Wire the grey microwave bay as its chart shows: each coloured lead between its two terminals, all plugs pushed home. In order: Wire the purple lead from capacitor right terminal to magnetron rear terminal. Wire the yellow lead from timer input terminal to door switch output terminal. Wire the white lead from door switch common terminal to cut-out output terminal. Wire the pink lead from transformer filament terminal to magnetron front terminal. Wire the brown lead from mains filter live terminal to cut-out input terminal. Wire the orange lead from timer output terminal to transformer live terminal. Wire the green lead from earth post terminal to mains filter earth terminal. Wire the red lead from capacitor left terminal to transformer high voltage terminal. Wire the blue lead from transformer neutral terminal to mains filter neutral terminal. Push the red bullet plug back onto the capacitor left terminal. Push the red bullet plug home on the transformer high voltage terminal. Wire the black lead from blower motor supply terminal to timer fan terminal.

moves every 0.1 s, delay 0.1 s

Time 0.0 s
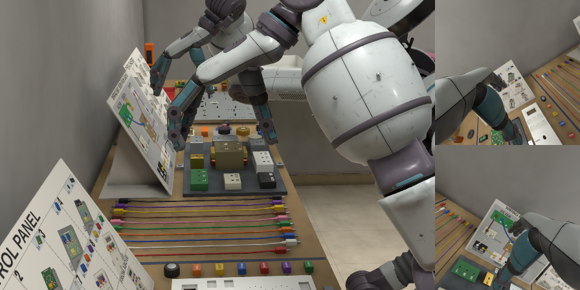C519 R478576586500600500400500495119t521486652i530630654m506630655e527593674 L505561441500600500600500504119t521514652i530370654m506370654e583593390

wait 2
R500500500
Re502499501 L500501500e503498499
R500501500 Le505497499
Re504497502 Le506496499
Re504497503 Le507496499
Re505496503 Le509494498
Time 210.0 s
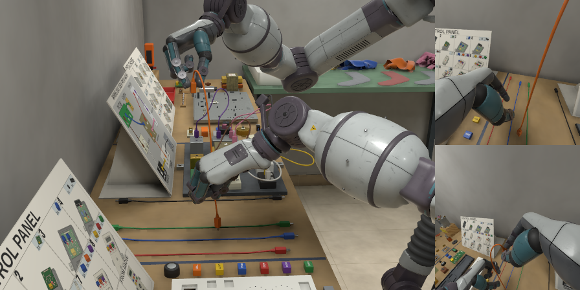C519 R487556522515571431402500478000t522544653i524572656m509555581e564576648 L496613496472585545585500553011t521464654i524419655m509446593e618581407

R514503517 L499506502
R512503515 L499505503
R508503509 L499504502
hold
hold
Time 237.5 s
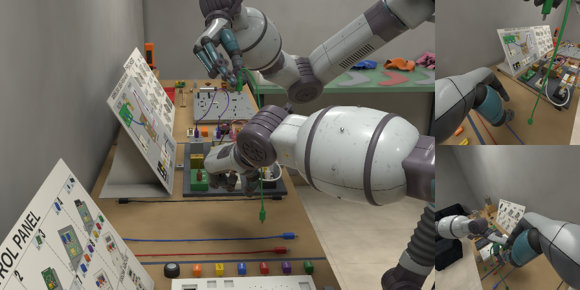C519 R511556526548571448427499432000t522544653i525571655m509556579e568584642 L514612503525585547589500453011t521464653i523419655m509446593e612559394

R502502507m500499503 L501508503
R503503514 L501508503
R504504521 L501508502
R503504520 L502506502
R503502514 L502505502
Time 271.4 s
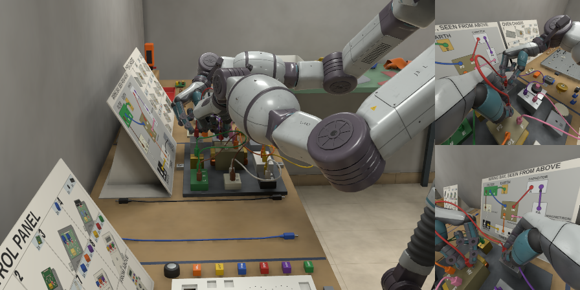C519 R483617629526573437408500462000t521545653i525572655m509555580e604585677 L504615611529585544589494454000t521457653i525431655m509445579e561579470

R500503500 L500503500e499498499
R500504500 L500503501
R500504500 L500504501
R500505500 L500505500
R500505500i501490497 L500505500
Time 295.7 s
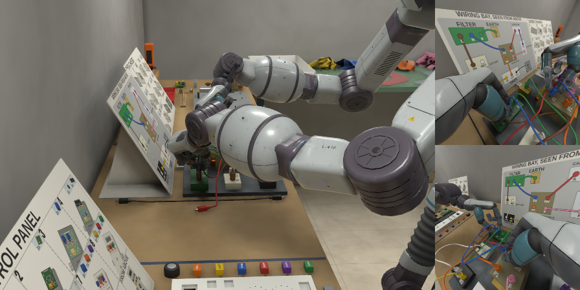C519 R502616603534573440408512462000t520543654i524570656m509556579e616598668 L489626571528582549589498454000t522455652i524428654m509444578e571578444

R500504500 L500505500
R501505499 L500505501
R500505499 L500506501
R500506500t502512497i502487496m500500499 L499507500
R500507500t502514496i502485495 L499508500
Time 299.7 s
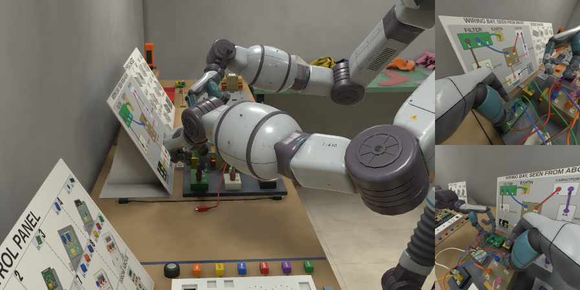C519 R496604613534573441408512461012t521536653i523581655m509555592e610593672 L486621567527582549589498454010t522464653i523420655m509446592e571577442

R492463505507492504500 L492477487e494486490
R499472488510488506500 L493477486t500501500
R504477477511486507500 L494476486
R507482474510486507500 L495477486
R508485474510486508500 L497479484500499499500
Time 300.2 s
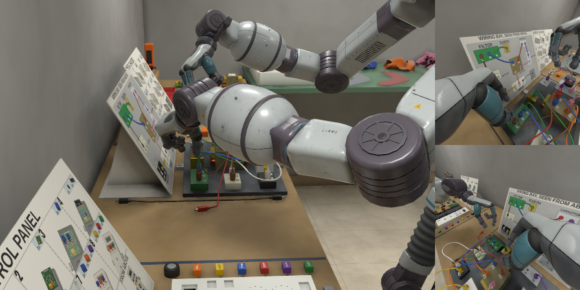C519 R494588611536584459416510447012t521536653i523581655m509555592e598583675 L483608560528582549589498454010t521464653i523420655m509446592e569570437

R507486474509486509500 L500482482500498499500
R506488473509486509500 L504484479500497500500
R506490473508486509500 L507487477500496501500
R507493473508486510500 L511491476500496500500
R507495474508486510500 L514494477500496500500e516494476
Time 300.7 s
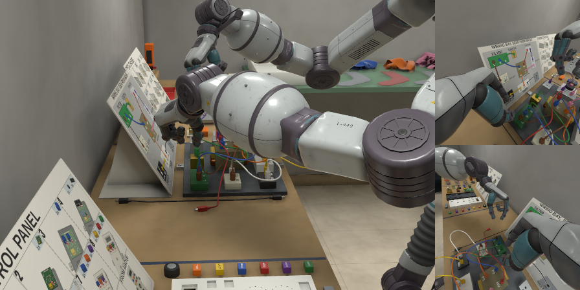C519 R497582598529594483431508428012t521536653i523581655m509555592e589579673 L484600549525583551591498459011t521464653i523420655m509446592e572566428

R506497474507486511500 L514496477500496500500
R505498474506487511500 L514496477500496500500
R506500474506487511500 L514496477500495500500
R506501475505486512500 L514495477500495500500
R505503475505486512500 L515496477499496500500
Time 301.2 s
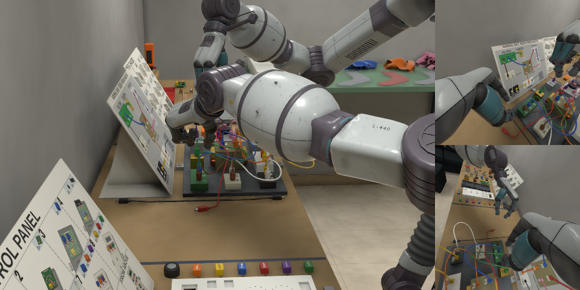C519 R500581584508600503452506413012t521536653i523581655m509555592e582579668 L492597535519583553595499468011t521464653i523420655m509446592e584563413

R505504475504487512500 L515496476499496500500
R505504475503487513500 L514495476500495500500
R506505476503486513500 L514497477500495500500
R505506476503486513500 L514496478500496500500
R505505476502487513500 L514496477500496500500e520488480
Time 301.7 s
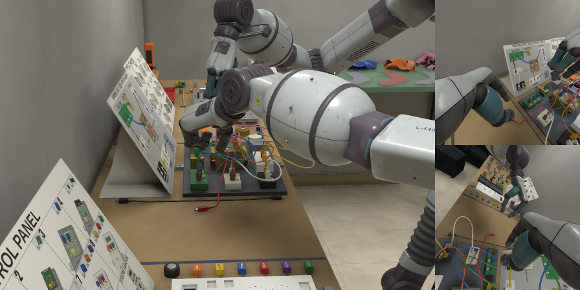C519 R501583571482598509474504404012t521536653i523581655m509555592e581581665 L500595523514583553597499476011t521464653i523420655m509446592e595560403

R505506476501487513500 L514496476500496500500
R505507476500487513500 L515496477499496500500
R505506477500486513500 L514495477499495500500
R505507477499486514500e508510495 L514496477500495500500
R505507477498487514500e510511495 L514496477500496500500
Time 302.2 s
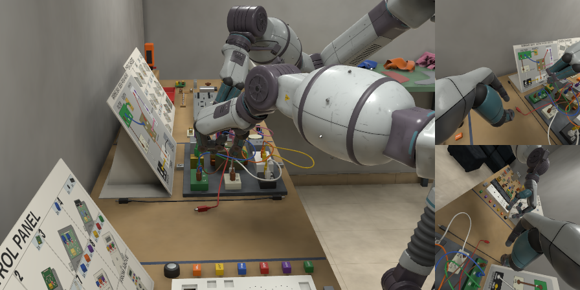C519 R503586558457590502498502400012t521536653i523581655m509555592e583585662 L507592510509584554599499485011t521464653i523420655m509446592e607553393

R505508477498487513500e511510497 L515496477500496500500
R504510477498487513500 L514496477499495500500
R504513478497487514500 L514496477499495500500
R503521478496487513500 L514496477500496500500
R502528480495487512500 L514495477500496500500
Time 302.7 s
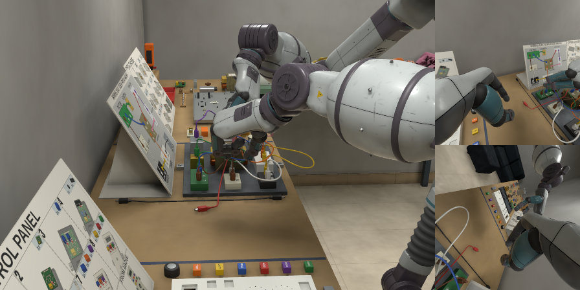C519 R504591546439578488519500402012t521536653i523581655m509555592e588589661 L514590499504584554600500493011t521464653i523420655m509446592e618547386

R499540486496491509500 L515496476499495500500
R497550494498495505500 L514496477500495500500
R495555498499498502500e520514497 L514496477500496500500
R494554499499499501500e517513494 L514496478500496500500
R494546499e512510494 L512497480499496500500
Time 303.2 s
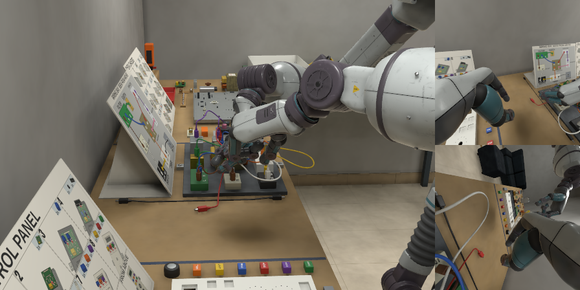C519 R502617540433571477531499405012t521536653i523581655m509555592e599597660 L522588486499585553600500502011t521464653i523420655m509446592e633533378

R494535499 L509497485500497500500
R497521500 L505499491
hold
hold
R500500500
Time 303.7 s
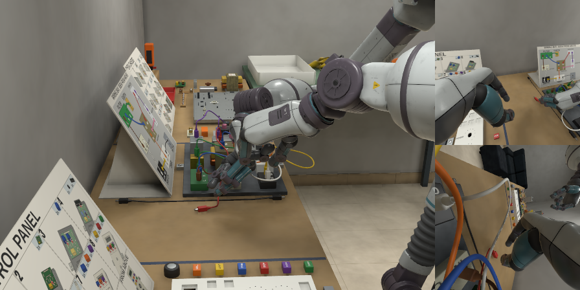C519 R500627540433570477531498405012t521536653i523581655m509555592e601599658 L524587481497584553600500505011t521464653i523420655m509446592e637528376

R500498500 L499500501499500499500
R502486500 L498500502496503500500
R503472501 L496500504494506500500
R506459503 L494500506491509500500
R508452506 L493500508489511500500
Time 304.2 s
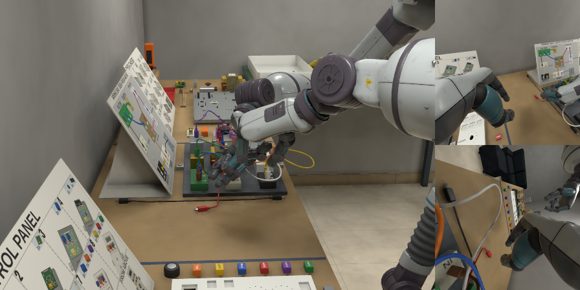C519 R501619540433570477531499405012t521536653i523581655m509555592e600597660 L523587482500588548600500499011t521464653i523420655m509446592e635529377

R509449512e492487513 L493499509488511501500
R510449517500500499500e494485516 L493499509488511501500
R511452523501502497500e494482519 L493500509487512502500
R509454527502505495500 L493499509487512503500
R506463530502509491500 L493501508488511503500
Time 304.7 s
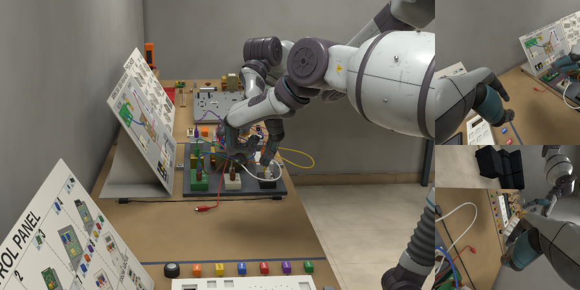C519 R508590550434573480528499404012t521536653i523581655m509555592e595587669 L519587486505597524597501475011t521464653i523420655m509446592e621538382

R503472532502511488500 L493501508489511503500
R500481532503513487500 L493500509489512504500
R498487530503513486500 L494500510488512505500
R496491528502514486500 L495502511488512505500
R496493527501514486500 L495503512489512505500e481504509
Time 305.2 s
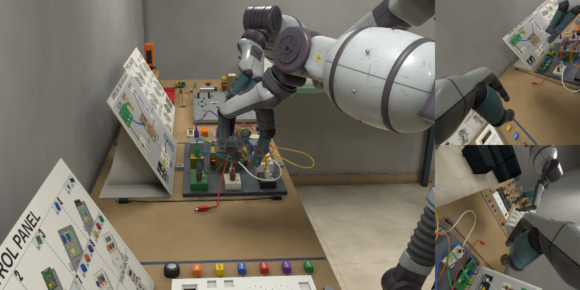C519 R509580567450587496505499400012t521536653i523581655m509555592e592579676 L516588490500600502589501455011t521464653i523420655m509446592e611542387

R496494527500513486500 L495503513490511506500
R496494527499513486500 L496503515490511507500
R496495527499514486500e500494506 L497505516490512507500
R496495528499514487500 L496506518490512507500
R496495528498513487500 L496507519490511508500
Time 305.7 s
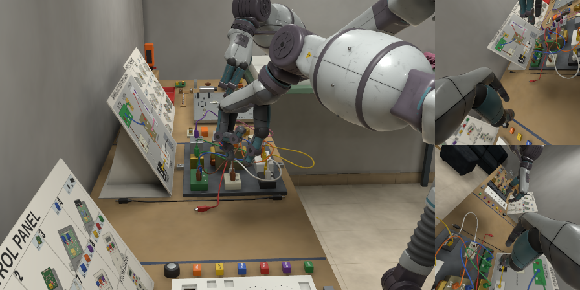C519 R508578582474596504480499402012t521536653i523581655m509555592e592574680 L513590497487598485577501436011t521464653i523420655m509446592e602546392

R495495528497513487500 L496507520491511508500
R496495528496513487500 L497509521492512508500
R496495528496513487500 L497509521492512509500
R496496529495513488500 L498510522492512510500
R496497530494513488500 L498509523492512510500
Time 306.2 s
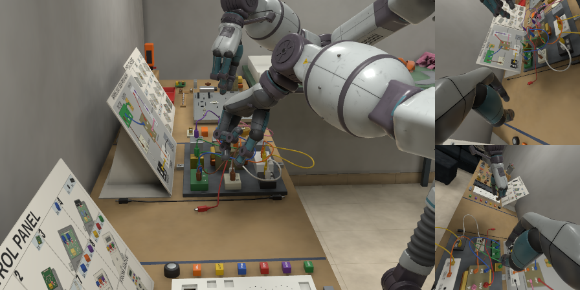C519 R507576596496600501459499409012t521536653i523581655m509555592e594571684 L510594507469592476563501423011t521464653i523420655m509446592e596551398

R495498532494514488500 L498510523493512510500
R494498533494514489500 L497510523494512511500
R494499534493513489500 L497512523494512511500
R494500536492513490500e514498509 L497513525494512511500e493511511
R493501538492513490500 L496517528495511511500e492514514
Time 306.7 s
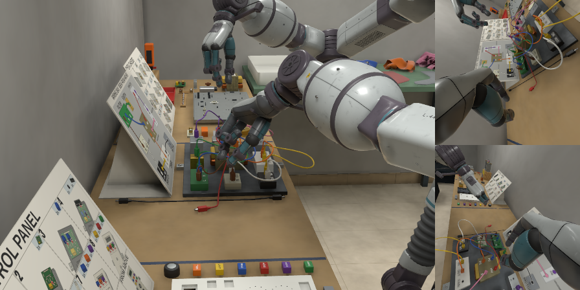C519 R505574613515598486437499422012t521536653i523581655m509555592e600567690 L508599519446580474544501410011t521464653i523420655m509446592e592557404

R492504541491513490500 L494521532496511510500
R490505544491514491500 L492526535498508508500
R489507547490514491500 L491530535499505505500
R488509550490513492500 L491537528
R488510550490512493500 L490541519
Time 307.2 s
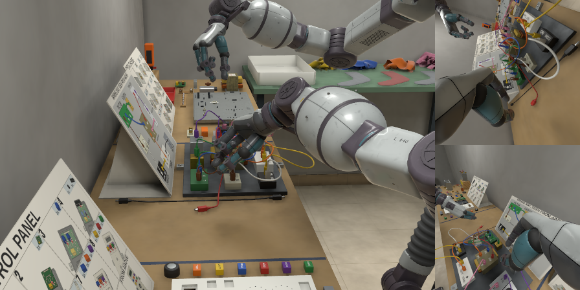C519 R500577635526589464420499440012t521536653i523581655m509555592e609566695 L503612537433571479531501405011t521464653i523420655m509446592e587568415

R490508542492511494500 L492539509
R492506532494509495500 L495531501e504510506
R496503517497505498500 L498517498e503503501
R499502505 L499506498
R500500499500500500500
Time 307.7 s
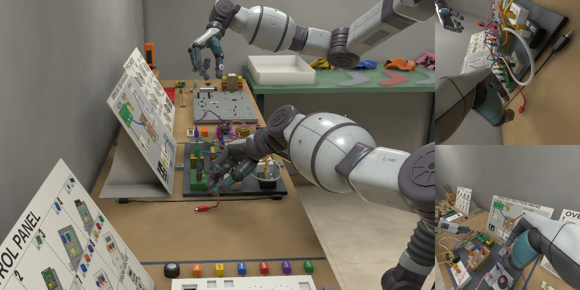C519 R496579651526582449412499453012t521536653i523581655m509555592e612567696 L500627540432571479531501405011t521464653i523420655m509446592e587576422

hold
L499502499
L498510497499501500500
L497518494
R500500500 L493521493
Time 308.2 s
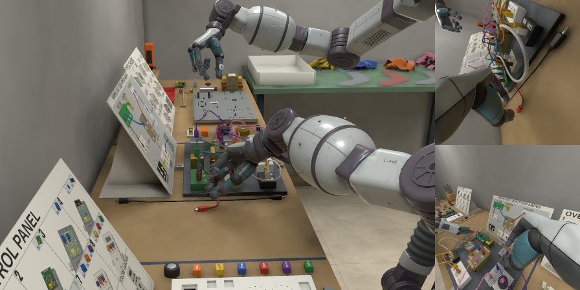C519 R496579651527582449412499453012t521536653i523581655m509555592e612567696 L499631539432571479530501405011t521464653i523420655m509446592e588577422

L488520494
L489516497
L493512498
L497508499
L499506499
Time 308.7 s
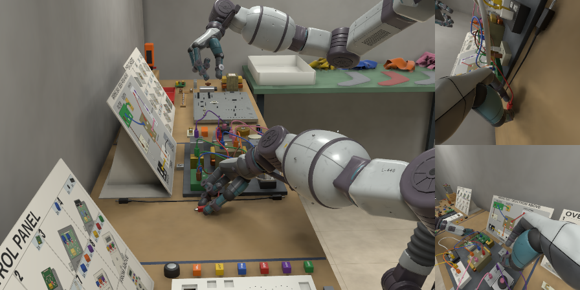C519 R496579651527582449412499453012t521536653i523581655m509555592e612567696 L495638537432570479530501405010t521464653i523420655m509446592e589579423

L500508499
L500509499
hold
L500509499i500499500
Lt500500501
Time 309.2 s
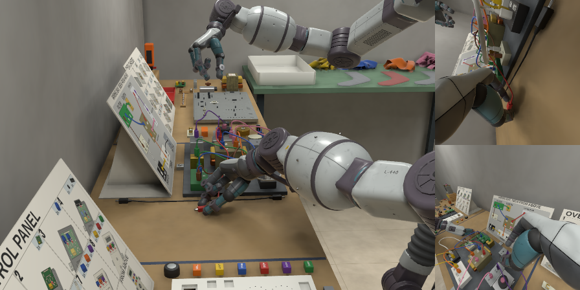C519 R497580651527582449412500453012t521536653i523581655m509555592e612567696 L495638537431570480530502405010t521464653i523420655m509446592e590580423

hold
Lt500499500i500502500
L501504500t501495499i501506499m500500497
L502501500m500501496
Lt501502500i500499500m500500501
L501503500i500499500
Lt500504501
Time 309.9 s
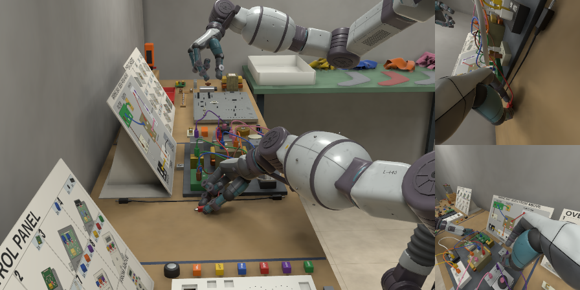C519 R496580651527582449412500453012t521536653i523581655m509555592e612567696 L495638537432570479530502405007t522462653i523421654m509446591e589580423

L501504500i500498501
hold
hold
Lt500498500i500501500
Lt500494500i501504500
Li501505500
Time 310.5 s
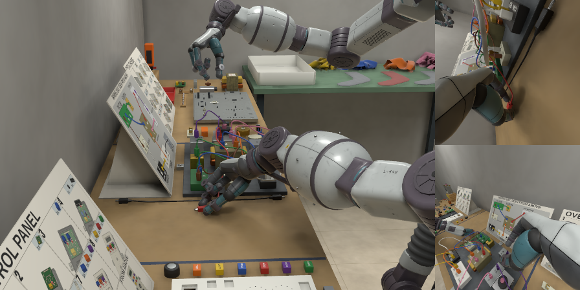C519 R496579651527582449412499453012t521536653i523581655m509555592e612567696 L495638537432570479530502405009t521463653i523421655m509446593e590579423

Lt500494500
Lt500495500i501506500
Lt500495500i501507500
Lt500495500i501507500
Lt500495500i502509499
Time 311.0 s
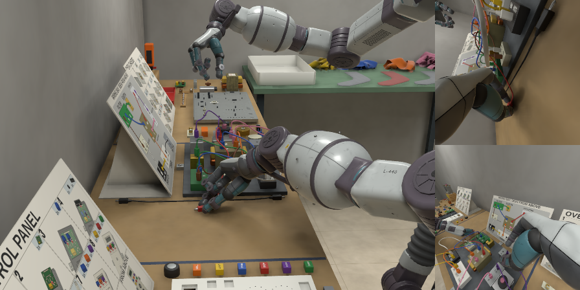C519 R497579651527582449412499453012t521536653i523581655m509555592e612567696 L495638538432570480530502405000t522455654i523424656m509446593e589580423

Lt500498499i501507498
Lt501495498i502511497m500500499
Lt501491496i502515495m500501496
Lt501490497i503516495
Li503516495m500500496
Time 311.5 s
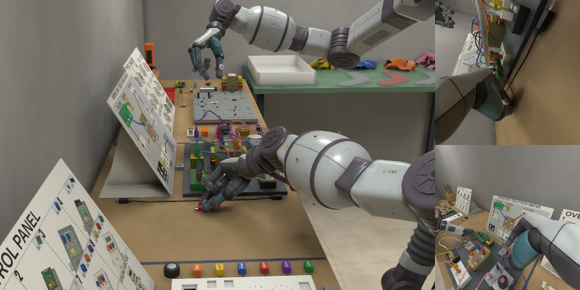C519 R496579651527582449412499453012t521536653i523581655m509555592e612567696 L495638538432570480530502405000t522453653i523425656m509446590e589580423

Lm500500496
Lm500500496
Lm500500496
hold
L501503498t501491497m500500496
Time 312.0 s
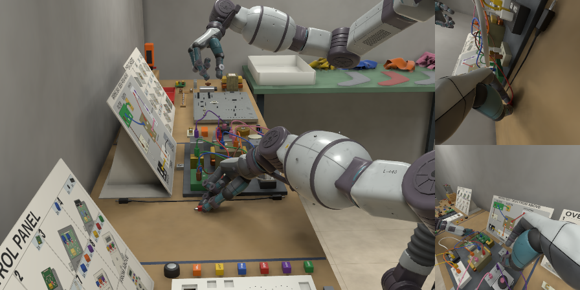C519 R496579651527582449412499453012t521536653i523581655m509555592e612567696 L495638538431570480530502405000t521453653i524425656m509446584e589580423

L500494500500500497500
L499482503501499495500
L496469508502496491500m500499498e478481502
L496466512504494487500e473478506
L495469513506494484500t502490497i501512496e474480508
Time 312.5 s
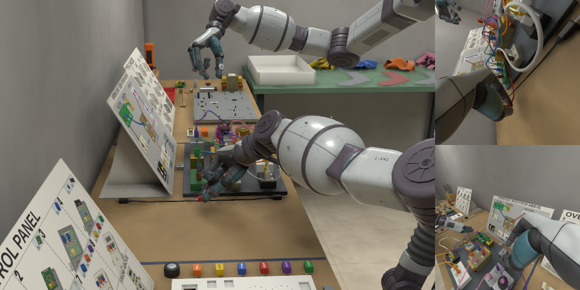C519 R496579651526582449412499453012t521536653i523581655m509555592e612566696 L495627540441578480535501406000t521454653i525427656m509445580e582573424

L495476511507493483500t502489497i501513496m500499499e477485508
L494480510508493483500e480487509
L495481510508493484500
L494478510508493484500
L495482510509493484500t503490497i502511497
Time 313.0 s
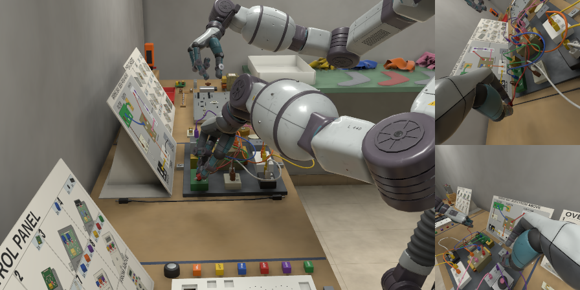C519 R496579651526582449412499453012t521536653i523581655m509555592e612567696 L493617546466593485545502411000t521454653i524428656m509445579e573567428

L494481511510493485500t502491497i501510497
L494482511510494485500t502492498i501509498
L494482511510494485500t502494498i501507498m500500501
L494484513510493485500m500500502
L495485515511493485500m500500503
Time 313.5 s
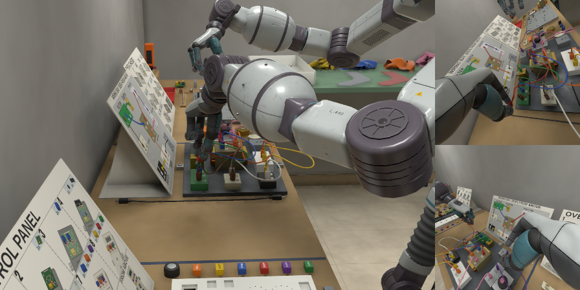C519 R496579651527582449412499453012t521536653i523581655m509555592e612567696 L492607552495600500556503417000t522455653i524427656m509445579e567564433

L495486517511494486500
L495487518512494487500
L495488519512493487500
L495489521512493487500t501493498
L495489523512493488500e495506515
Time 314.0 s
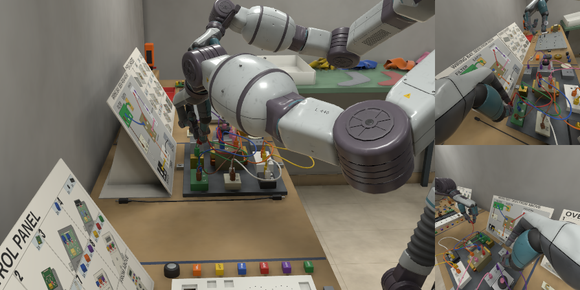C519 R496579651527582449412499453012t521536653i523581655m509555592e612567696 L490600563519596521567503425000t522455653i524427656m509445582e564566440

L495490524513494488500
L496490523514494488500m500501501
L496491524514493489500t502492498i501508498
L496491523513493490500t502493499i501507498
L497492520512494491500t502492498i501508498m500500499
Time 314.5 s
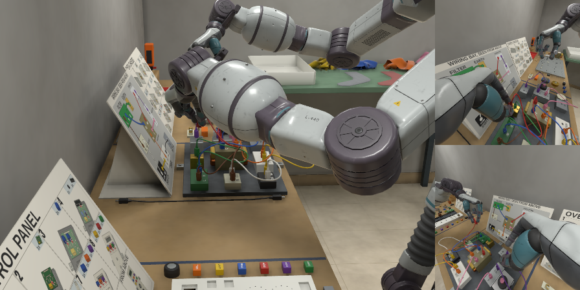C519 R496579651527582449412499453012t521536653i523581655m509555592e612567696 L488593577535581546576504435000t522455653i524427656m509445583e562571449

L498495515509496493500t502491498i502509497m500499498
L499498509506498496500t501492498i501508498
L500499503t501494498i501507498
Lm500500501
Lt502494498
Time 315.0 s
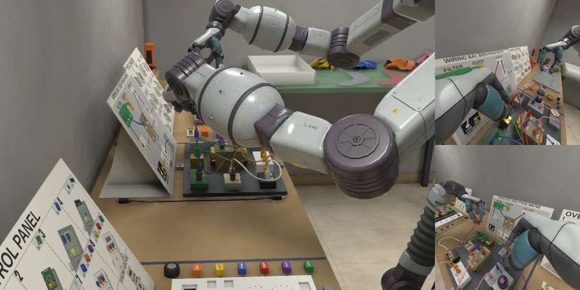C519 R496579651527582449412499453012t521536653i523581655m509555592e612567696 L488591583540572557579504439000t522455653i524427656m509445581e563575454

hold
L500501502
L499502510
L498504521499500500500
L497505532499500499500
